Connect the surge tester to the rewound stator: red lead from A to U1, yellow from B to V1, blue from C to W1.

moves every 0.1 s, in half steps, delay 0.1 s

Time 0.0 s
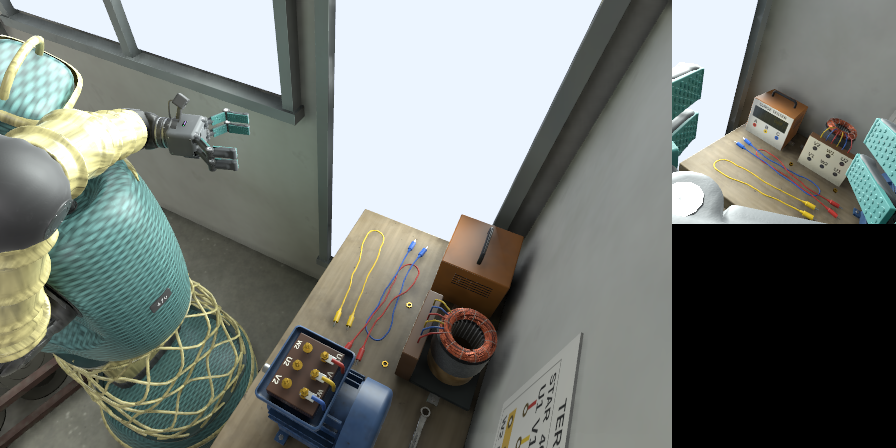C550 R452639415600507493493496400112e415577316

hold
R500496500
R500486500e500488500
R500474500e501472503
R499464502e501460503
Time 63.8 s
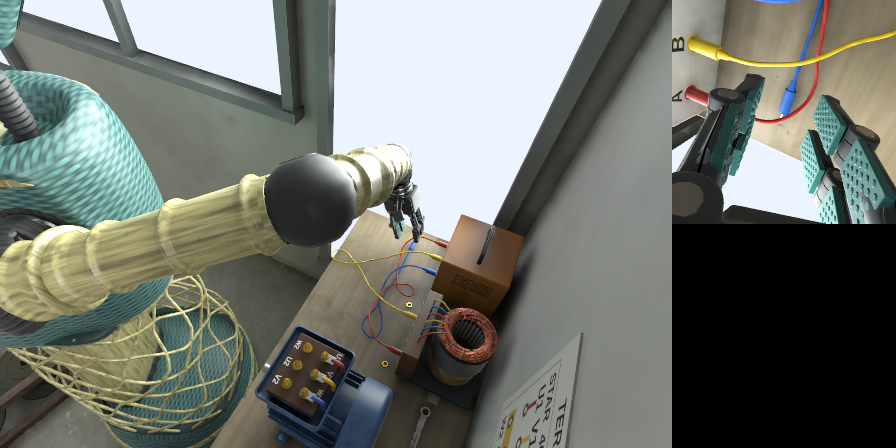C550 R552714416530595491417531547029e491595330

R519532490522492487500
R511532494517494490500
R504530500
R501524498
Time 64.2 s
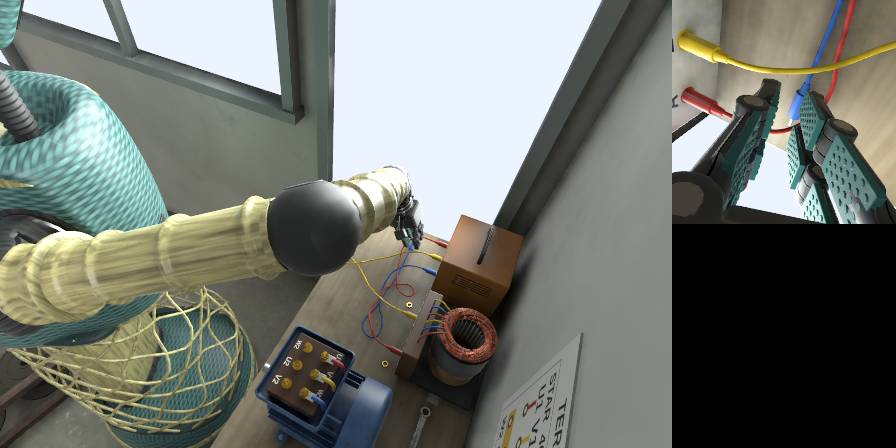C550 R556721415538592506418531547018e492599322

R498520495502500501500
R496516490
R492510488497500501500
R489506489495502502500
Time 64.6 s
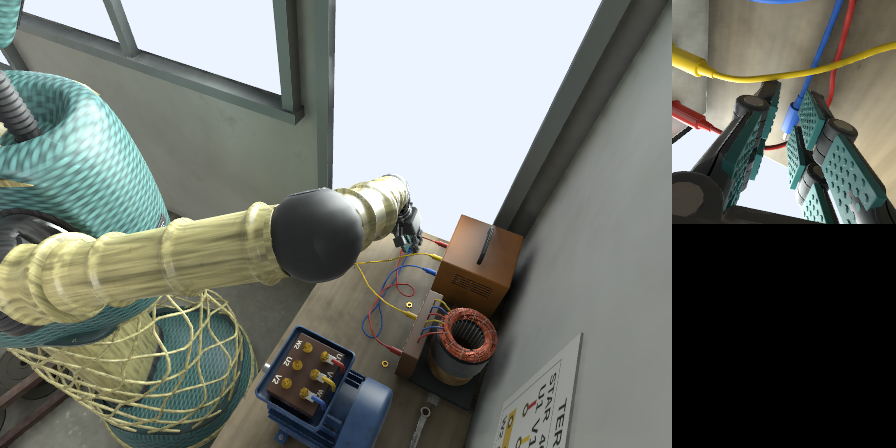C550 R555725413538592506417531547018e492600321

R490506494489504506500
R493508495484506509500
R497512501481508510500
R503514503481508510500
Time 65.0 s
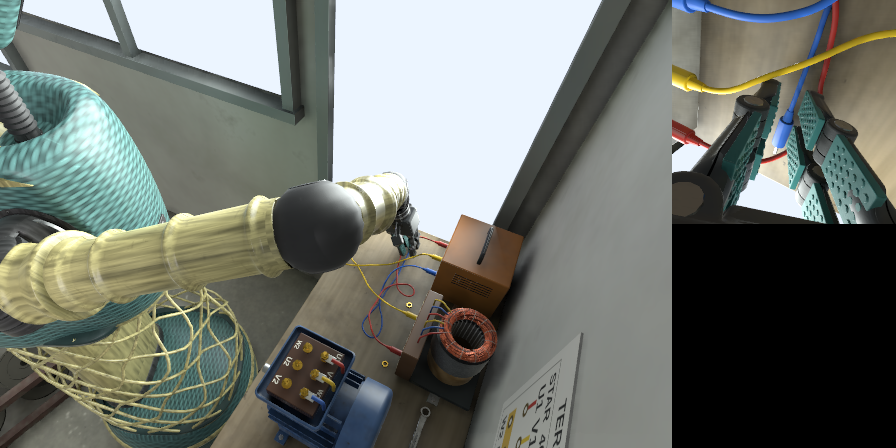C550 R554727412533594495418531548018e493601327

R501510503488504508500
R499502502
hold
R499500502
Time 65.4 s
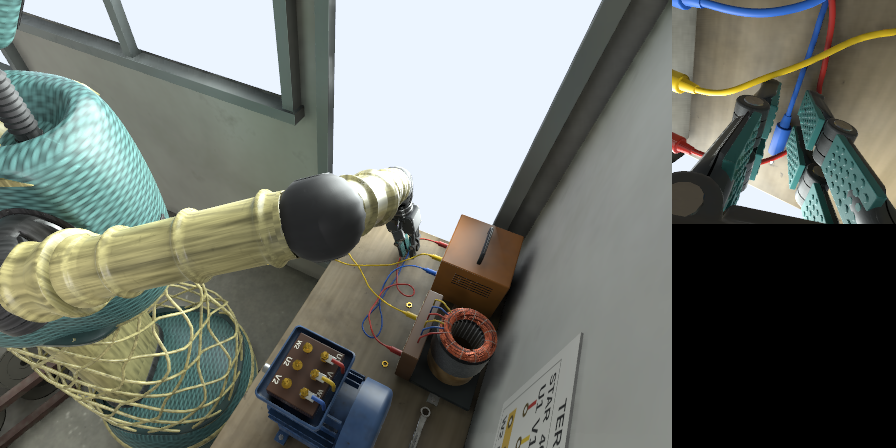C550 R554728412529595490417530548018e494603330

hold
hold
hold
R502504505495502502500
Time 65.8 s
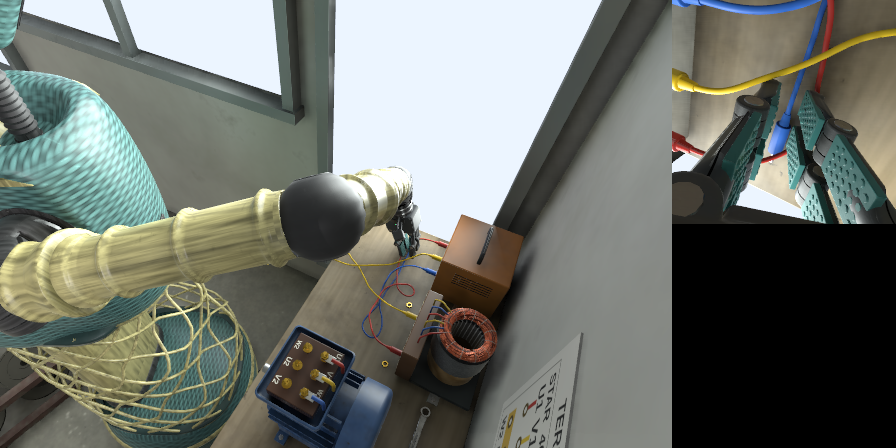C550 R554728412529595490417530548018e494603331

R505510509492502503497
R503512508495502502500
R502512501
hold
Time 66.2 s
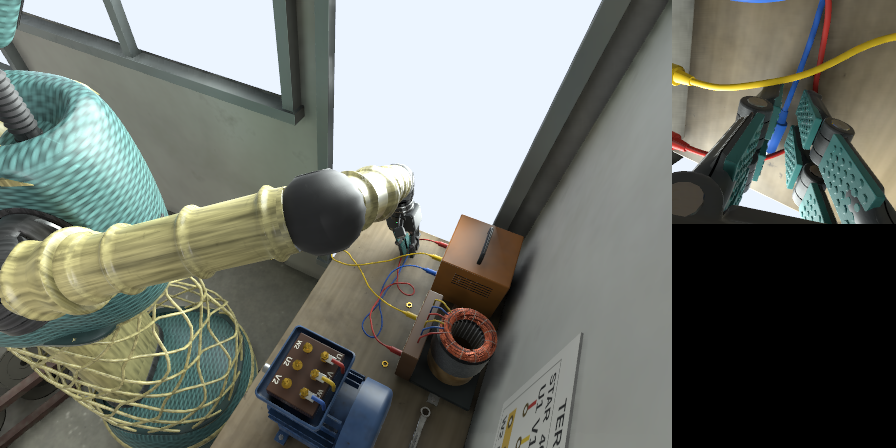C550 R555729413527595486418531548015e494605334

R499512502500500500485
hold
R499512502
hold
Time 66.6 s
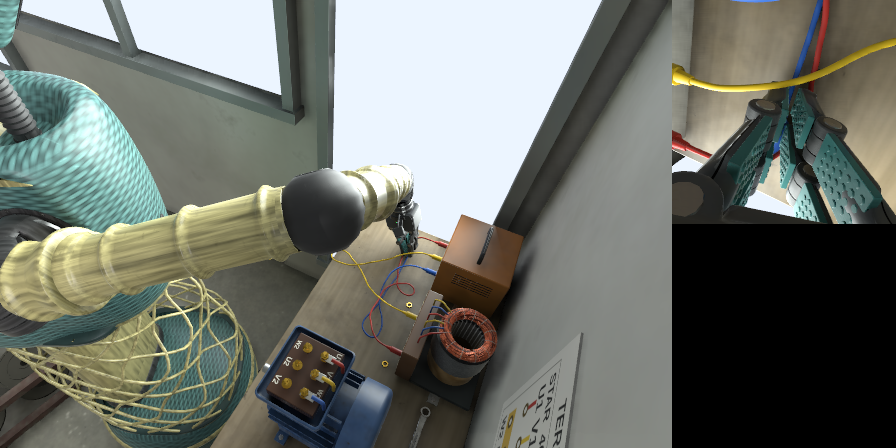C550 R554729414528595486418531548005e494604334

hold
hold
R500506500
R500496500499500502512
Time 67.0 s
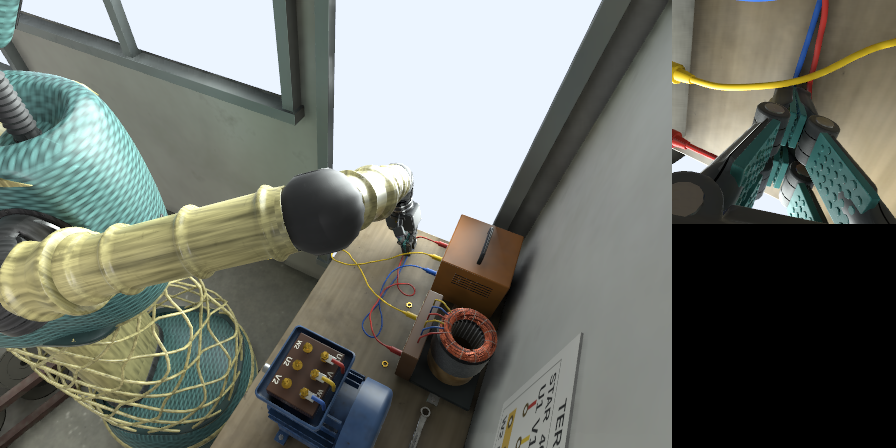C550 R554728414528595486418531548000e494604334

R501494498
R501492496
R501496496
R501498498
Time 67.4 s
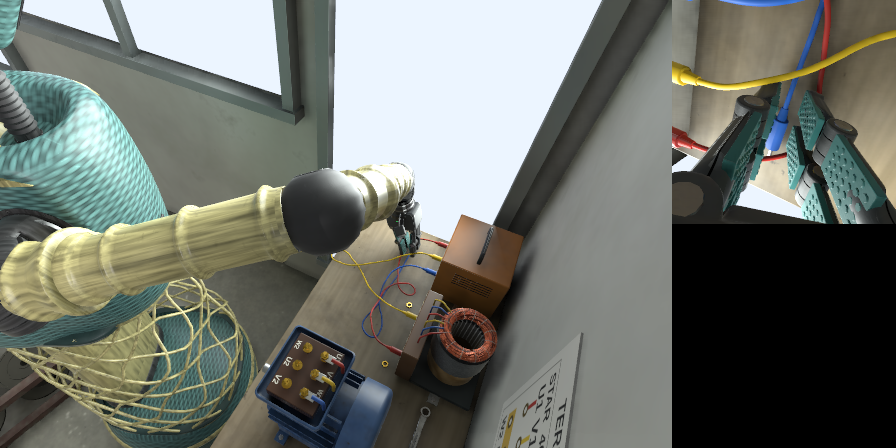C550 R555727413527595486418531548018e494604334

R499500502
hold
hold
hold
R504502500503500508500
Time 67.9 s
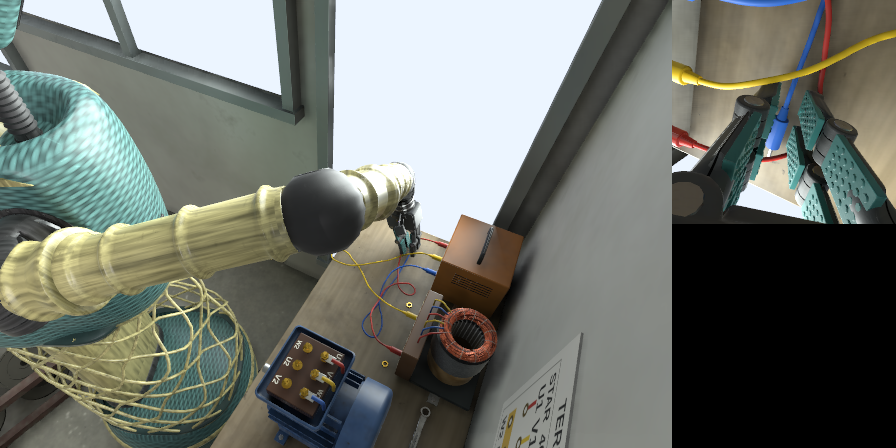C550 R555727413527595486418531548018e494604334

R508504501507502514500
R511508500509502514500
R507510499506502511500
R503512499504500506500
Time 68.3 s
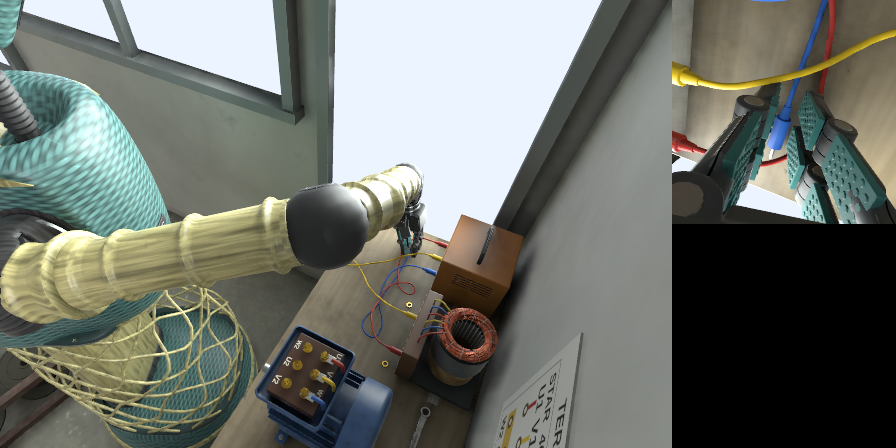C550 R556729413519598490416521550018e496610329

R498510499
R499508497
hold
R500506496
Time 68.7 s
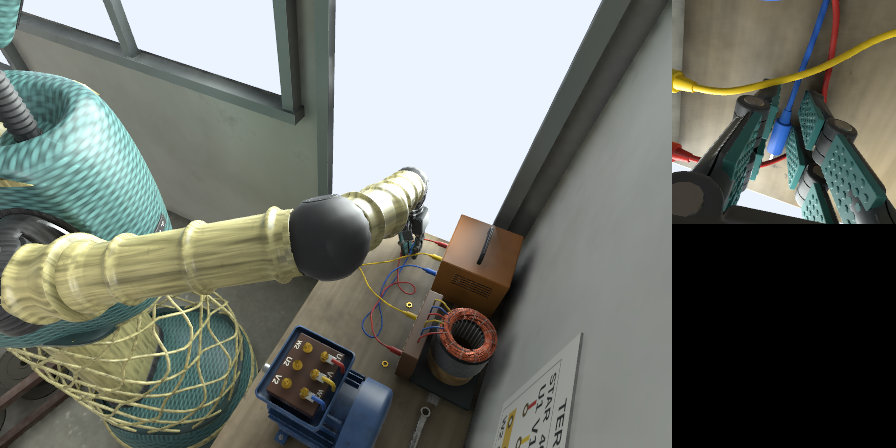C550 R556730413517598492416519550018e496611328

Re500496506
hold
hold
R499506497497500501497
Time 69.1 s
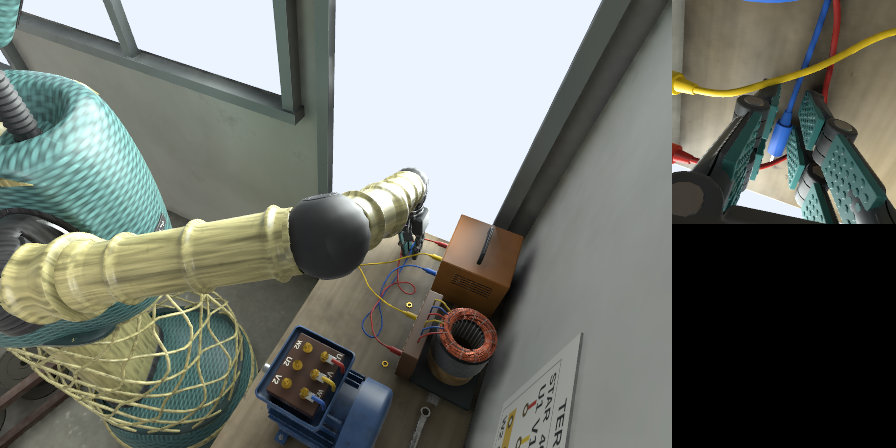C550 R556730413517598492416519550018e496610328

hold
R498506499
hold
hold
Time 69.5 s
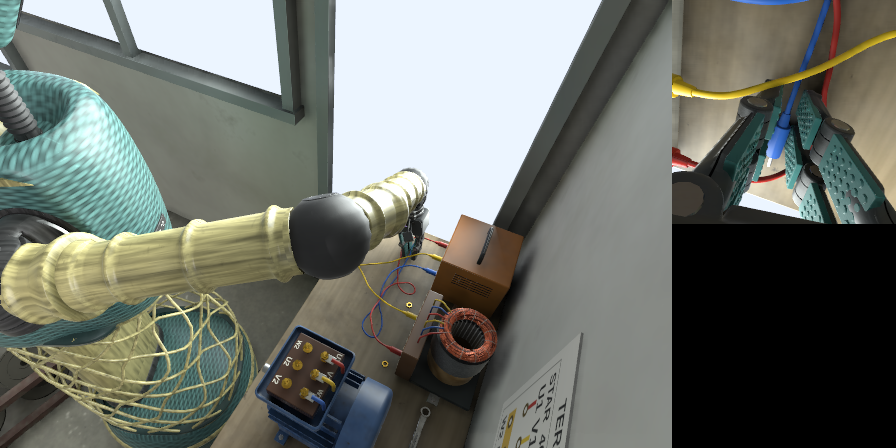C550 R556730413517598491416519550015e496610329

R499502502500500500486
hold
hold
hold
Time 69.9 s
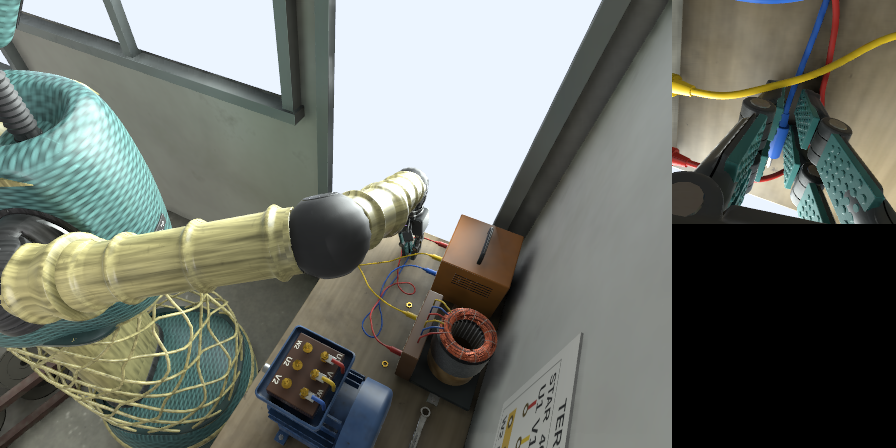C550 R556730413517598491416519550012e496610329

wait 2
R495498496
R492492488
R488486480
R484480474
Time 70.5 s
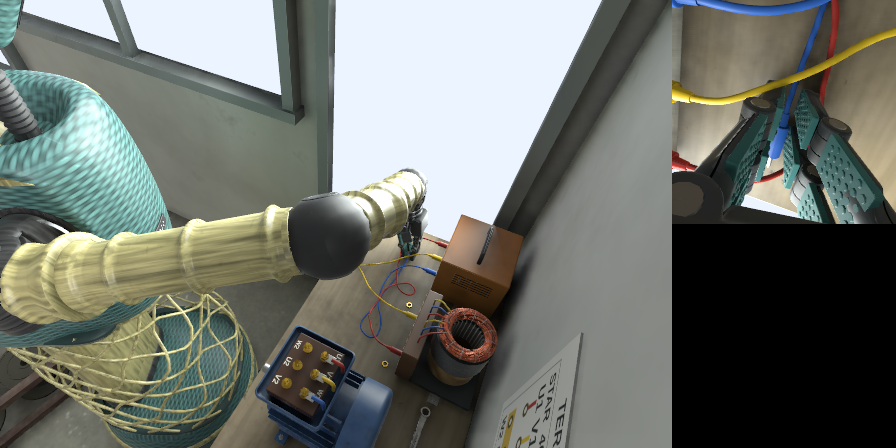C550 R555729411517598491415519550012e495608327

R479468477
R468456483500502500500
R451448493503508499500
R436446498509516499500
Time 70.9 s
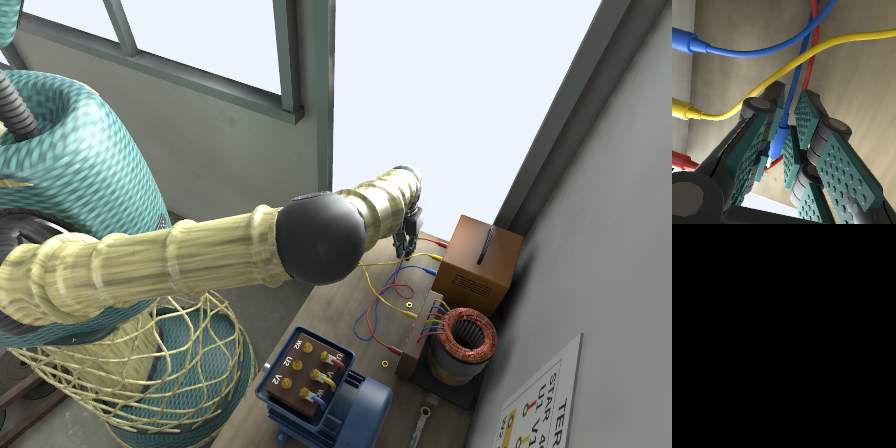C550 R548720407518598492417519552012e492599320

R433454495520528493500
R441466487530538488500e465442441
R455476473536544486500e464450434
R471482458535548488500e465460430
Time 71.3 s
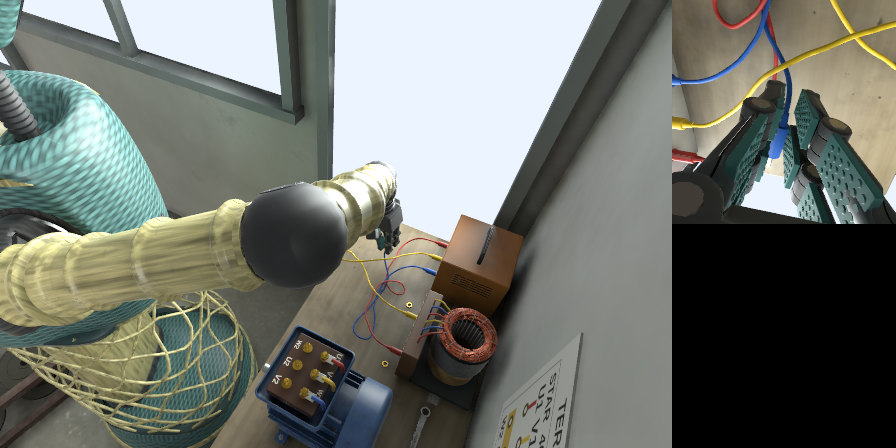C550 R535712404526596506435513575012e485587309

R482488443530552495500
R487492435523556503500
R490494429517558507500
R490496429514558508500
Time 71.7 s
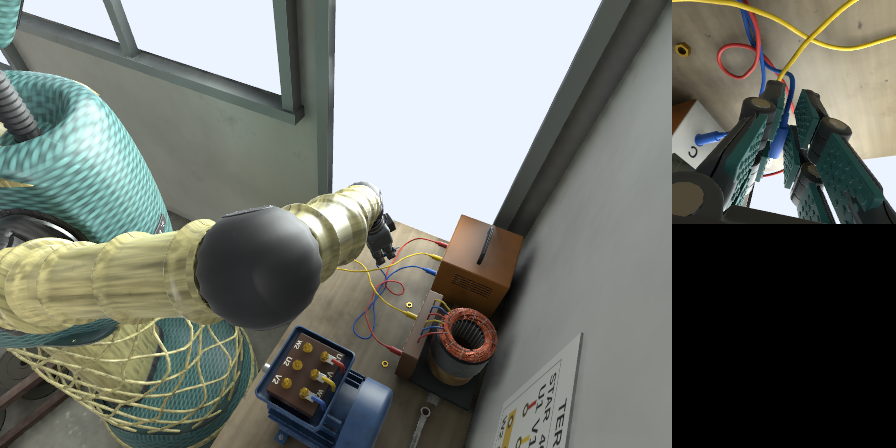C550 R532710391531594512471497596012e479582295

R489496425515558510500
R489496425516556513500
R487496426520552519500
R486498428524548527500
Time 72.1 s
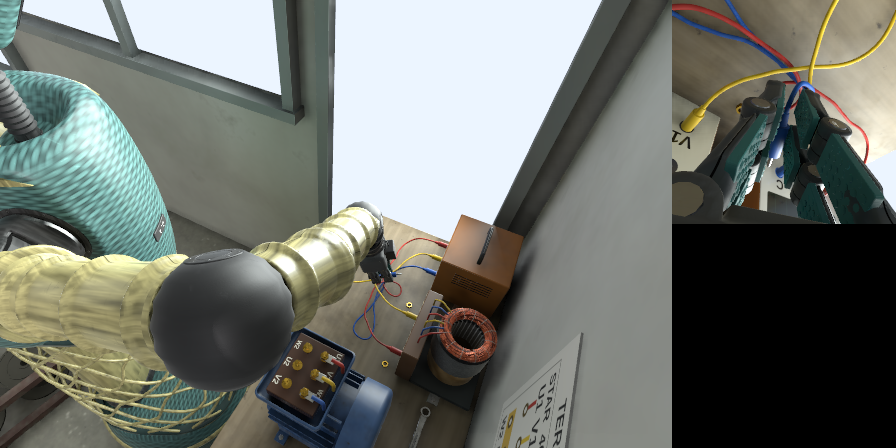C550 R529709375527596513513483598012e472583280

R486496423527546528500
R490498418526542526500
R500500425519528516500
R510502437510514508500
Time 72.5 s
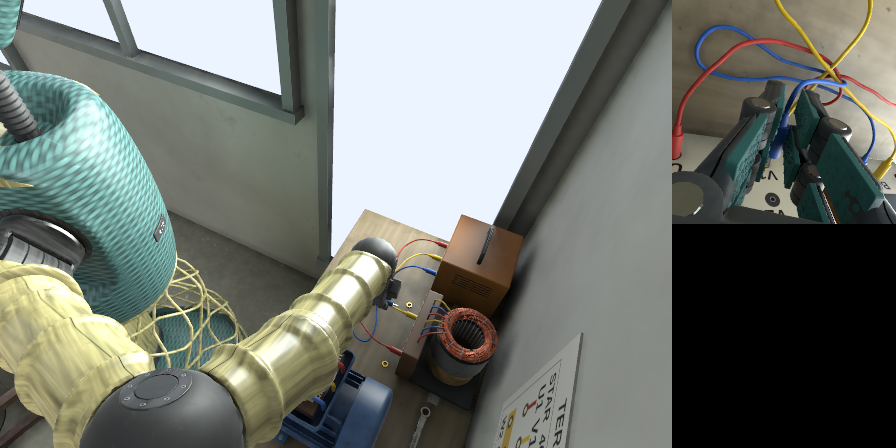C550 R527709357515596525544471585012e463592256

R516504459
R515504478
R510502491
hold
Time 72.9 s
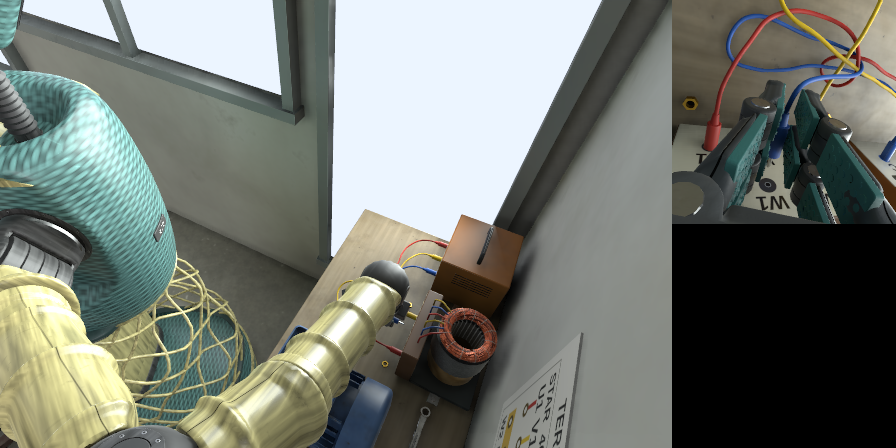C550 R530710351514596526546471584012e460595252

R500498500
hold
R499498502
hold
R500500504
hold
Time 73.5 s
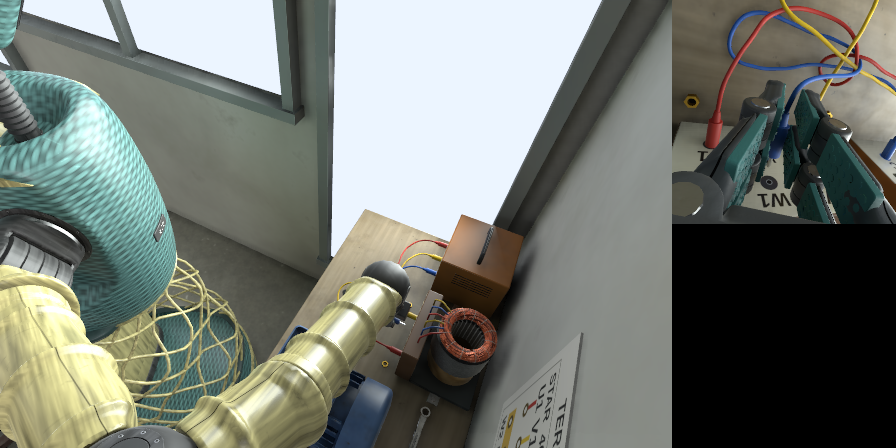C550 R530710351515596526546471584012e461595252

hold
R500498500
hold
hold
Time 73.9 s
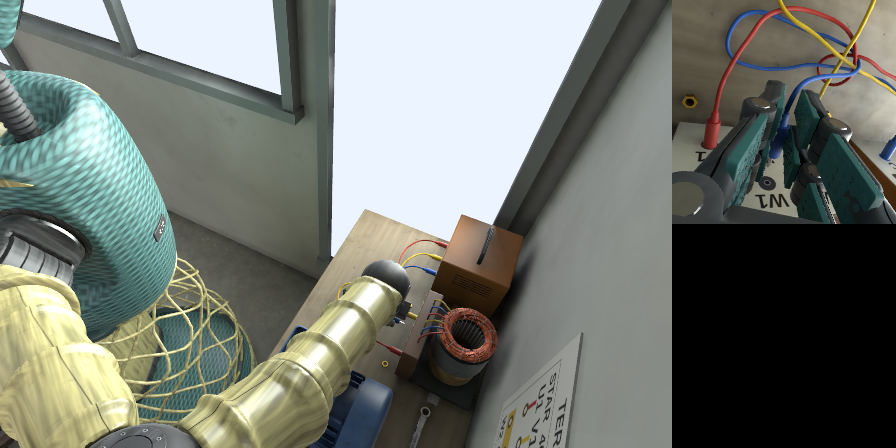C550 R530710351515596526546471584012e461595252

R506496500501500503500
R513494499503498503500
R517496496503498503500
R516498493
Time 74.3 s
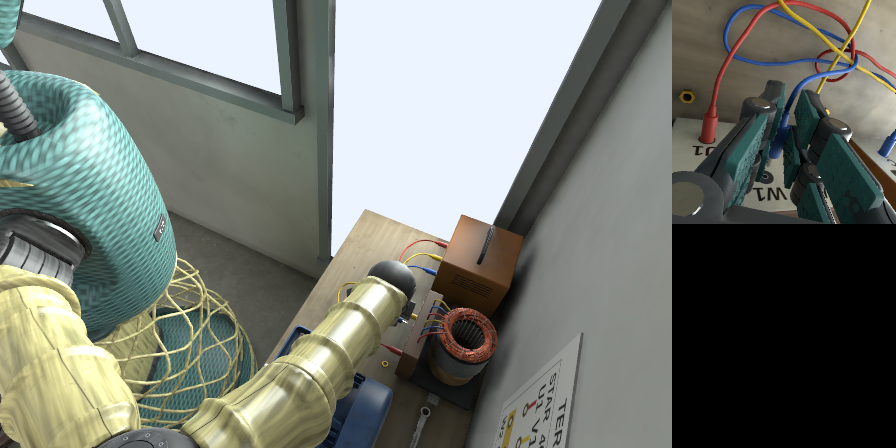C550 R532709351512595527546470584012e461597251

R512498496
R507500499
R504502500
R505502498
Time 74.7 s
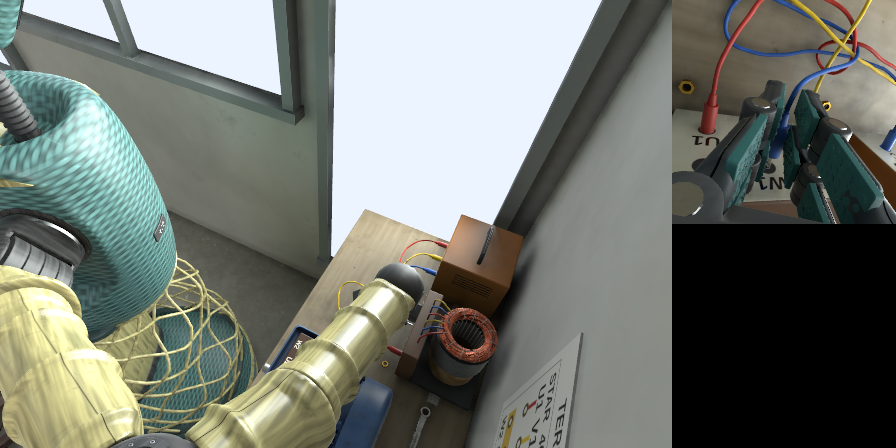C550 R535709350512595527546470584012e461598251

R508502497
R508500497
hold
hold
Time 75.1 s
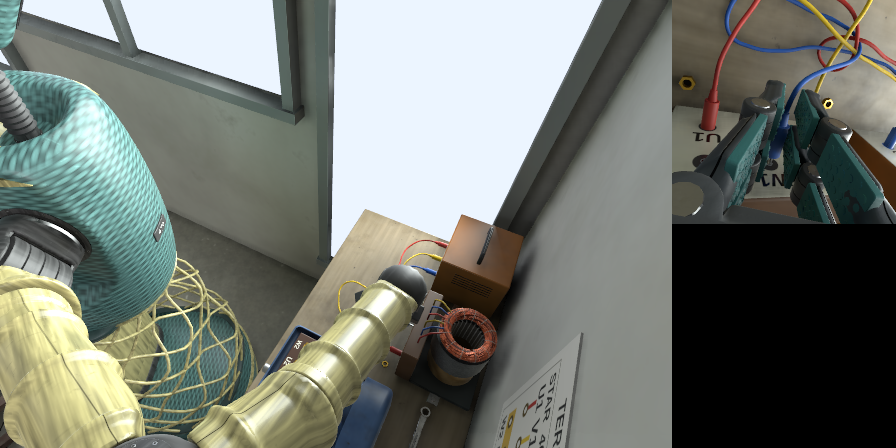C550 R535709350512595527546470584012e462599251

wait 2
R511500494
R517500490
R517500490
R517500490
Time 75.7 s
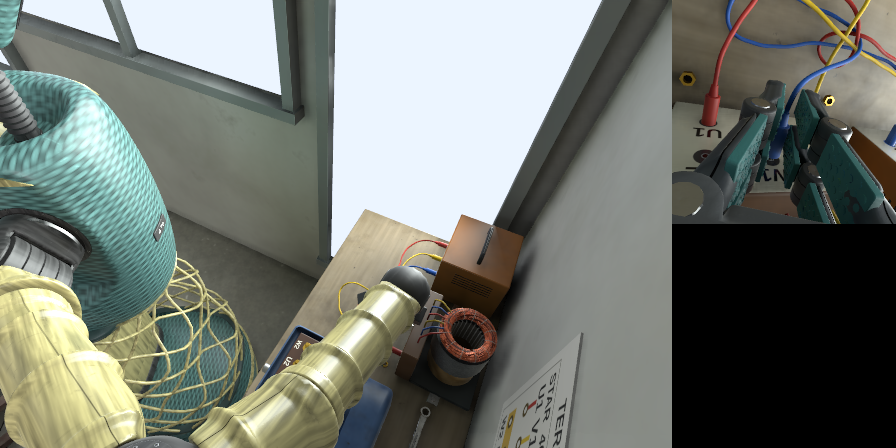C550 R537709349512595528546470584012e462600250

R515500489
hold
hold
hold
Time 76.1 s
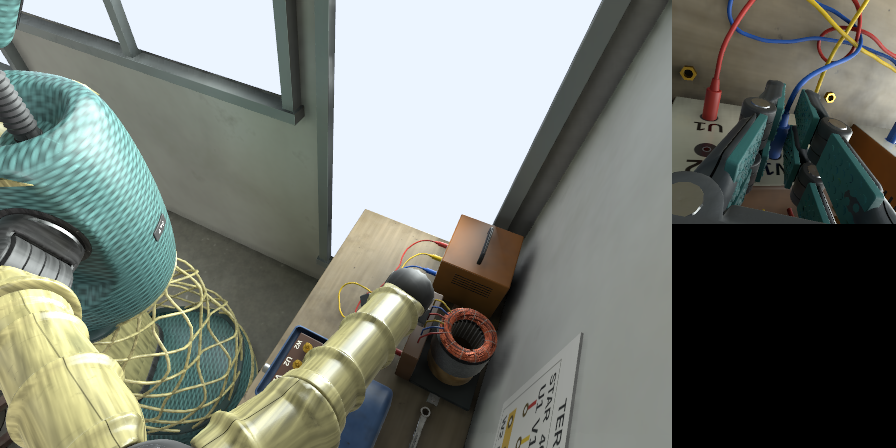C550 R538709348511595528546470584012e462600250

R503500497
R499500502
R497500503
hold
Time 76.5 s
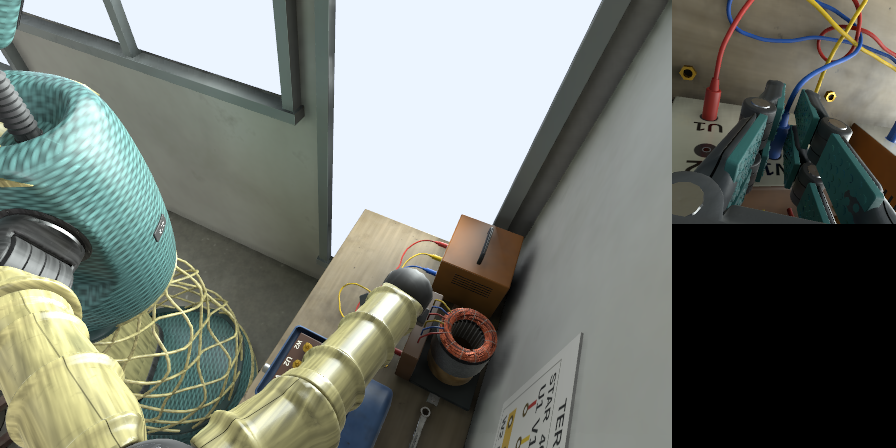C550 R538709348513595527546470584012e462599250

R497498503
hold
hold
R499498502
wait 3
R499500502500500500500
hold
hold
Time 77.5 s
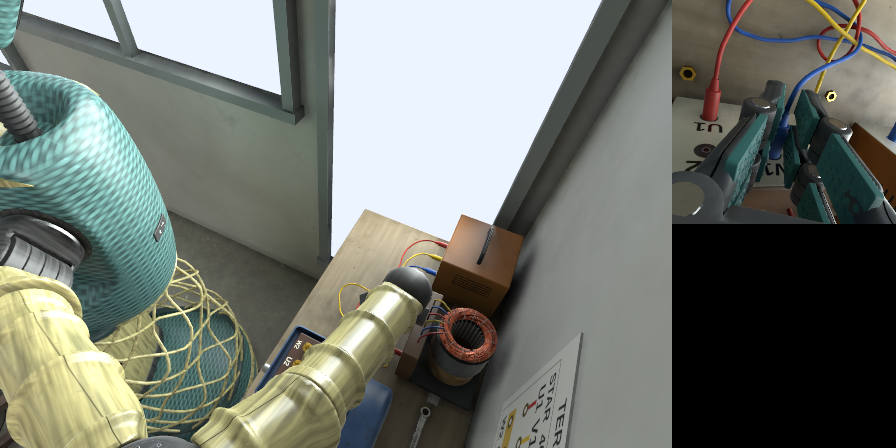C550 R538709348513595527547470583012e462599251

hold
R499500502500500500510
hold
R499498502500498500500
hold
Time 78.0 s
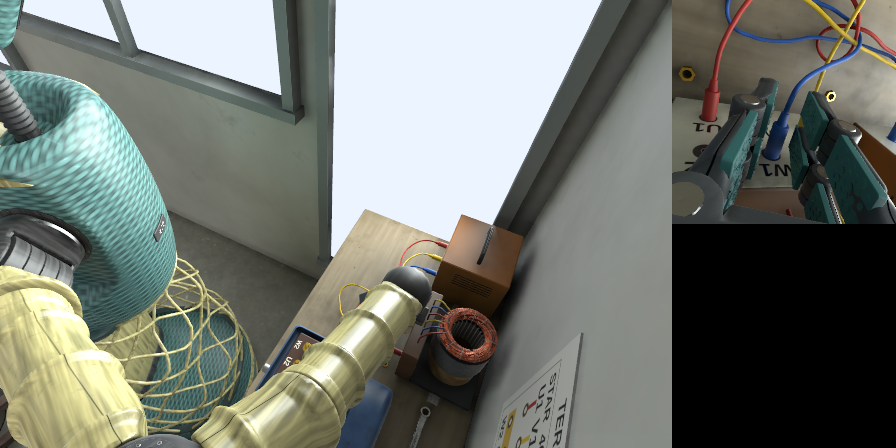C550 R538709349513595527546470584022e462599251

R498496499
R494484498
R485468500
R464450514498502499500
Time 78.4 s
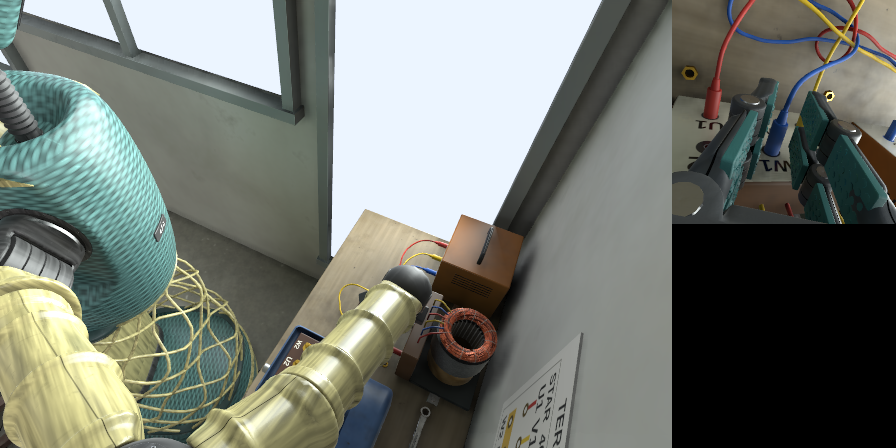C550 R536706348513595527546470584022e460597250

R446442532494504498500
R433454555491506494500
R423476573490510494500
R422486576488512493500
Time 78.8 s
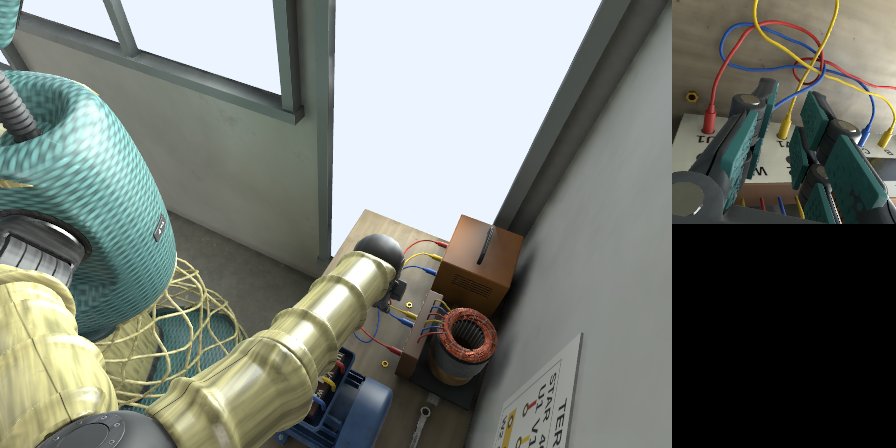C550 R523697359517596521549473583022e458584257

R423486575485512490508
R420484576485514490500
R420482576486516488534
R423482575486516488500
